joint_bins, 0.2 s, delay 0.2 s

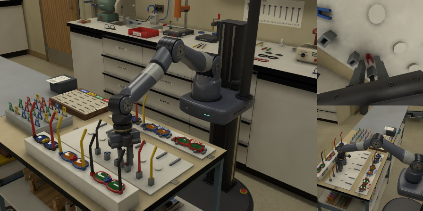R joints -5 71 37 11 66 115, 723 99 17, 9 19 -98, -91 42 0, 25. Torso joints 540. Base. Camera 1452 892 730, -69 -60 -41, -66 75 1

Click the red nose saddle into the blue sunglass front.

128 128 128 128 128 128 23 128 128 128 128
